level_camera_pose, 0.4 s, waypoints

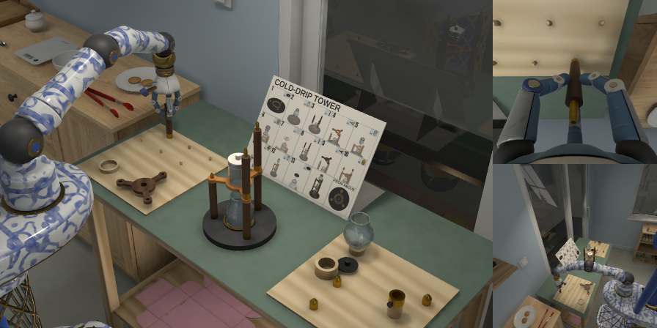R -275 1153 1952, -1 100 0, -28 -1 96, 16, tips 0 -17 146, 14 8 146, -13 8 146. Base. Camera 1256, -1 57 82, 100 1 0
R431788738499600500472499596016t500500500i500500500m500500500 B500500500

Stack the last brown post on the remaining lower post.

R433778733499600500472499596001t500514493i481489488m519489488
